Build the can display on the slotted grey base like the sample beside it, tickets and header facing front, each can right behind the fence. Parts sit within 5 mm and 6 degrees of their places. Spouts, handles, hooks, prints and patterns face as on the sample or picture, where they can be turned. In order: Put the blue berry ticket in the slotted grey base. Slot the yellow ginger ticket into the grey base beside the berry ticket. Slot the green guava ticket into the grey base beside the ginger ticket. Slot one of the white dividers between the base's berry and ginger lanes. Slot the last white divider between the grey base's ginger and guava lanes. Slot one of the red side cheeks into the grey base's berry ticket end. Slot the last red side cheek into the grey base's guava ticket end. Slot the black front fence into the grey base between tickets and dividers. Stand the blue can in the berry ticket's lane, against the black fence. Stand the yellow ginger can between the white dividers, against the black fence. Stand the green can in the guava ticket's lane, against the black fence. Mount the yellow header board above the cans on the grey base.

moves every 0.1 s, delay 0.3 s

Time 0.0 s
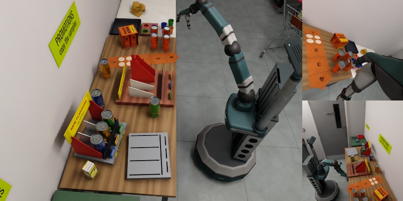C551 R555724607499600500436500577096t515488623i521606624m504606625e626720531

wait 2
Re502496498
R500501500e504491496
Re505487494
Re506485493
Re506482493
Re507480492
Re507478492
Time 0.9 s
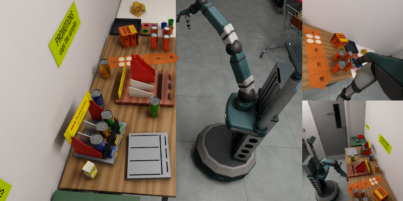C551 R555724607500600500436500577096t515488623i521606624m504606625e627715529

Re507476492
Re507475492
Re506475493
Re506474493
Re505474494
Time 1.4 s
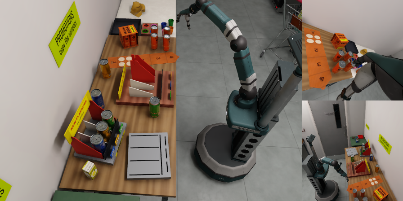C551 R555724608500600500436500577096t515488623i521606624m504606625e631704525

Re505474494
Re504475495
Re503475496
Re503475497
Re502476497
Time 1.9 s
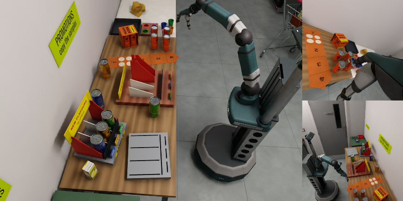C551 R555724607499600500436500577096t515488623i521606624m504606625e633693523

Re502477498
Re501478498
Re501478499
Re501478499
Re500478500
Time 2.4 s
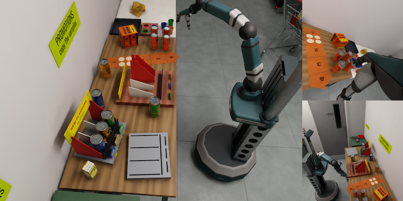C551 R555724608499600500436500577096t515488623i521606624m504606625e634681521

Re500478500
Re500478501
Re499479501
Re499483501
Re499487501
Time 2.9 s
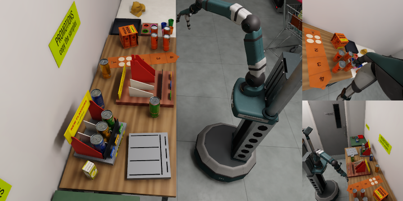C551 R555724608499600500436500577096t515488623i521606624m504606625e634670521

Re499490501
R500499500e500491501
Re500493500
R500499500
R500499500
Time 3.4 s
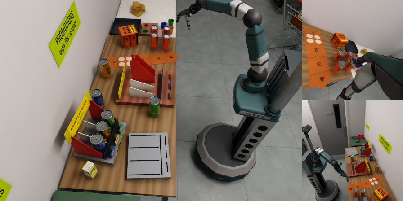C551 R555724608499600500436500577096t515488623i521606624m504606625e634660521

hold
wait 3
R500500500
Re500496500
Re499493501
Re499491501
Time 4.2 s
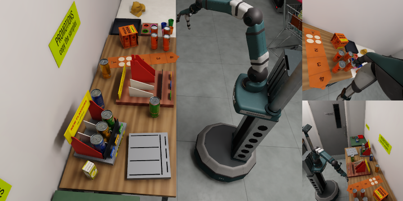C551 R555724608499600500436500577096t515488623i521606624m504606625e634660521

Re499491501
Re499489501
R500501500e498488502
Re498486502
Re498485503
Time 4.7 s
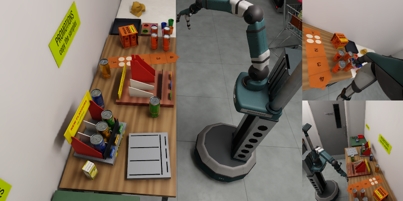C551 R555724608499600500436500577096t515488623i521606624m504606625e634656522

Re497483503
Re497483504
Re497482504
Re496482504
Re496482505
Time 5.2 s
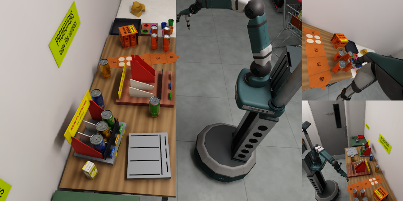C551 R555724608499600500436500577096t515488623i521606624m504606625e632649523

Re496482505
Re496482505
Re495482505
Re495483506
Re495483506
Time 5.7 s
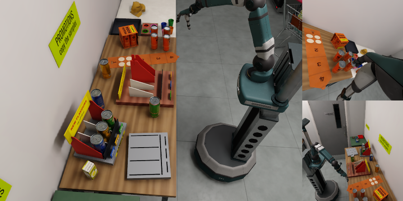C551 R555724608499600500436500577096t515488623i521606624m504606625e630640525

Re495483506
Re495483506
Re495484506
Re495485506
Re495485506
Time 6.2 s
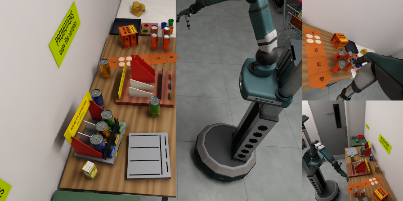C551 R555724608500600500436500577096t515488623i521606624m504606625e628631529

R500499500e494485506
Re495486506
Re496489505
Re497492504
Re497493503
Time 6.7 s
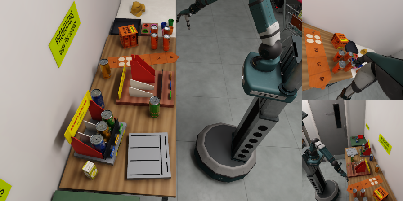C551 R555724608500600500436500577096t515488623i521606624m504606625e625623532

R500498500
Re499495502
hold
hold
hold
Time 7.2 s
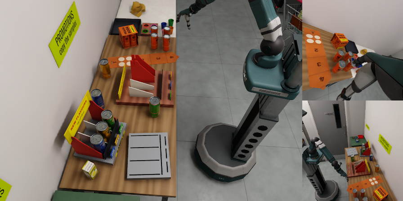C551 R555724608499600500436500577096t515488623i521606624m504606625e623619534

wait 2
Ri499500500m500495500
Ri497500500m500471496
Ri495500500m501447477
Ri495500500m502448460
Rm502469456
